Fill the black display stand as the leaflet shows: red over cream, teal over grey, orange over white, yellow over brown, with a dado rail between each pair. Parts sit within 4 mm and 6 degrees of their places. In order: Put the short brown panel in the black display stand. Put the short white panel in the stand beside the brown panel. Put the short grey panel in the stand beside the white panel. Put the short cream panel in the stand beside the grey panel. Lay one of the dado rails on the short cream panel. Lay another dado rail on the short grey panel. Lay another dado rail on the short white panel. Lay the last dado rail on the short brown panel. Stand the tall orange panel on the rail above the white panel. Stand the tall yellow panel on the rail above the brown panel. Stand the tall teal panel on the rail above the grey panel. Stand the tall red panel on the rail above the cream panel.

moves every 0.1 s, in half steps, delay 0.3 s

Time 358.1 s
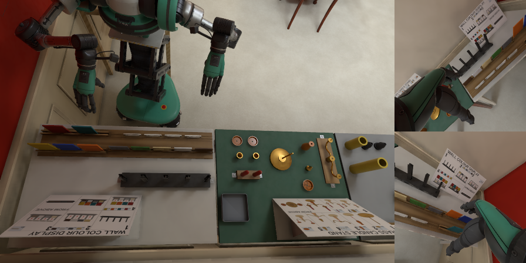C568 R420697359500600501483501402096t515488623i521606624m504606625r487607622l472604602e352681417 L528686380501600499518501598096t515512623i521394624m504394625r487393622l472396602e560698455

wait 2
Ri501500500r500489501l500498501
Ri502500500m501500500r500458494l502476507
Ri502500500m502500500r502437467l506446496
Rm502500500r503450448l507439468
Rr502477457l505462455
Rl501489465
Rl500500486
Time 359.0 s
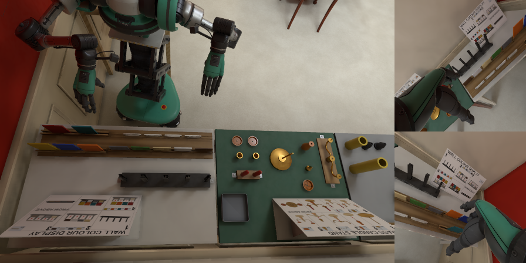C568 R420697359500600501483501402096t515488623i523605624m505606625r488562613l474576609e352681417 L528686380501600499518501598096t515512623i521394624m504394625r487393622l472396602e560698455

Rr500500498l501500497
Rr500500498l501500498 B501503502
Rr500500498 B503510507
Rr500500498l500500498 B505520515
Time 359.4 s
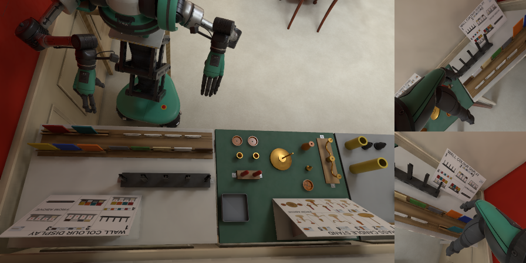C568 R420697359500600501483501402096t515488623i523606624m506606625r490539570l478538563e352681417 L528686380501600499518501598096t515512623i521394624m504394625r487393622l472396602e560698455

B507530523
Rr500501499l500501499 B509540530
Rr500501499 B511548536
Rl500501499 B513555542
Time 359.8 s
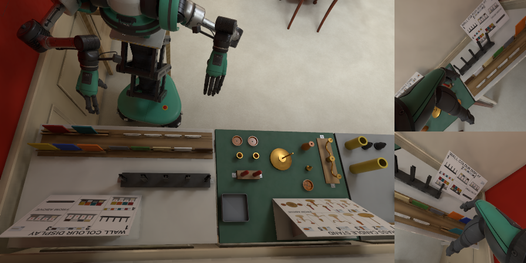C568 R424697357501600500485500401096t515488623i523606624m506606625r490539568l479538561e357681414 L533685380501600499516501599096t515512623i521394624m504394625r487393622l472396602e565698456

Rr500501499 B514561546
B515565549
B515567550
B515568551
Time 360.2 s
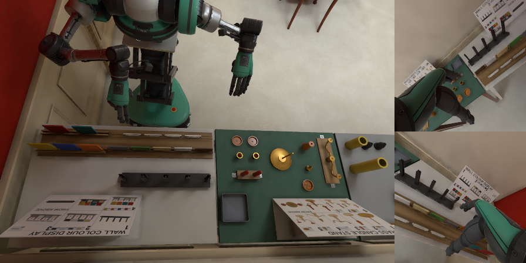C568 R456697348500600501495501400096t515488623i523606624m506606625r490540567l479539560e382681398 L561686382501600499506501600096t515512623i521394624m504394625r487393622l472396602e584698461

B514567550
B514564548
B513559544
B512553539
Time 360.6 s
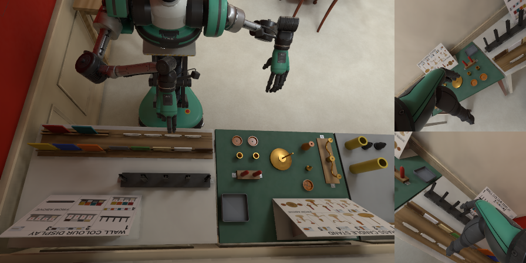C568 R501697341500600501509501400096t515488623i523606624m506606625r490540566l479539560e420681381 L601686390501600500492500600096t515512623i521394624m504394625r487393622l472396602e612698472

B511545534
B509536528
B507526520
B504516512
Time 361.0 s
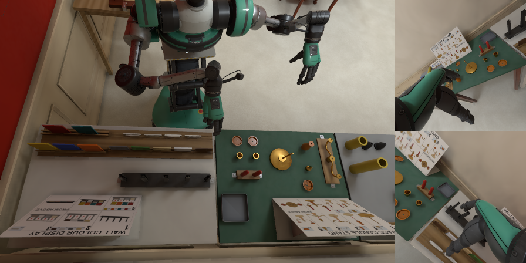C568 R542697341500600501521501402096t515488623i523606624m506606625r490540566l479539560e457681370 L635686402500600500479501598096t515512623i521394624m504394625r487393622l472396602e635698484

hold
L492496499
hold
hold
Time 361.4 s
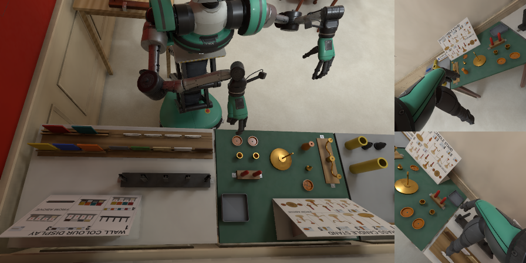C568 R562697343499600501527501404096t515488623i523606624m506606625r490540566l479539560e475681366 L651686409500600499473501596096t515512623i521394624m504394625r487393622l472396602e646698491

hold
hold
hold
hold
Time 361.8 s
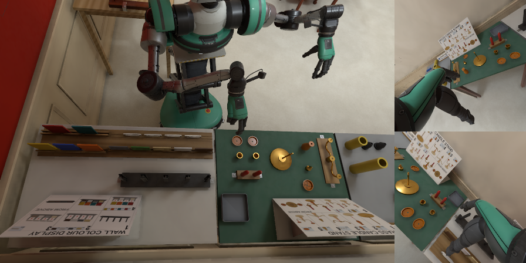C568 R561697343500600501527501404096t515488623i523606624m506606625r490540566l479539560e475681366 L650686410501600500473501596096t515512623i521394624m504394625r487393622l472396602e646698492

hold
hold
hold
R502500501
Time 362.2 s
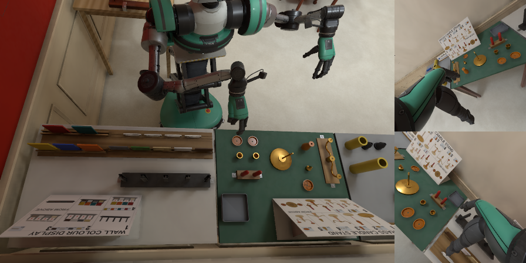C568 R562697343500600501527501404096t515488623i523606624m506606625r490540566l479539560e475681366 L650686410501600500473501596096t515512623i521394624m504394625r487393622l472396602e646698492

R505504504503498497500
R511508506507496494500
R517514511512494490500
R526520516516494487500e497512501
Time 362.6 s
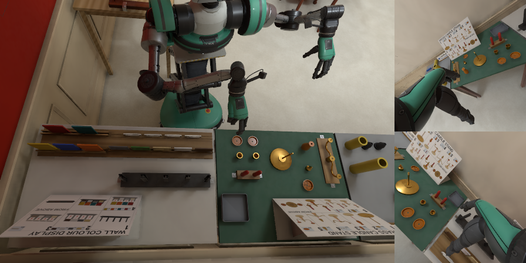C568 R562697343500600501527501404096t515488623i523606624m506606625r490540566l479539560e475681366 L650686410501600500473501596096t515512623i521394624m504394625r487393622l472396602e646698492

R532524523520492482500e495514502
R539526528526492476500e494520504
R543526533532490472500e498528506
R547524539536492467500e495532507
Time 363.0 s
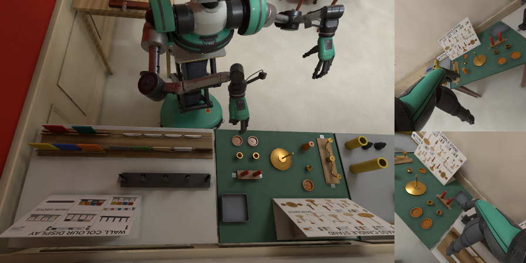C568 R565700346506599509531506405096t515488623i523606624m506606625r490540566l479539560e475683366 L650686410501600500473501596096t515512623i521394624m504394625r487393622l472396602e646698492

R553518546542492462500e493534508
R556508549549494456500e492536510
R556496549553498451500e489540511
R553482548558502449500e487542512
